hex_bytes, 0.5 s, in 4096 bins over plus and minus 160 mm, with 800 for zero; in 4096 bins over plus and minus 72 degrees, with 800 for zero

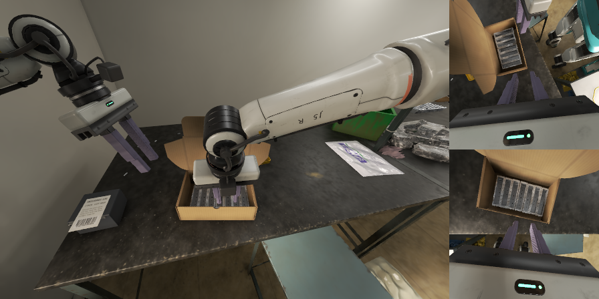R 7 363 259, 3 97 25, 100 -5 8, 34. L -196 253 289, 32 95 0, -11 4 -99, 34. Base. Head 0 37. Camera 530, 0 60 80, 100 0 0

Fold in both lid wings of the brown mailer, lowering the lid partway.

A7BC645BA83E7E049CBCA73A18C88A89C63578CBCA800800800800800
